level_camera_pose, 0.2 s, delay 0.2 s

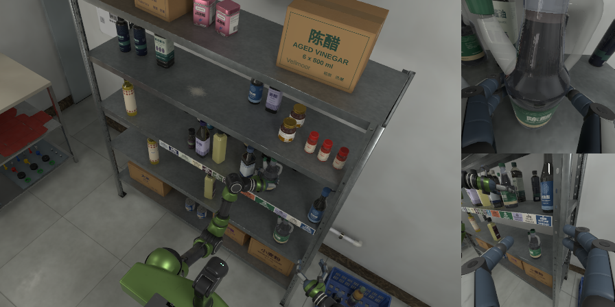R 465 1464 700, 3 9 100, 100 0 -3, 78, tips 0 -48 145, 12 47 147, -12 47 146. L 307 1402 1126, 59 35 73, 77 0 -63, 75, tips 0 44 145, 12 -48 147, -12 -48 146. Base. Camera 2442, 6 74 67, 100 -8 0
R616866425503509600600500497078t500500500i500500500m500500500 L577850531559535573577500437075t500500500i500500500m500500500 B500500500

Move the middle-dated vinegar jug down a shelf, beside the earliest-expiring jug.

R616866425503508600600500497079t500501500m500501500 L577845531560534572577499436060t500462490i500533495m500532495
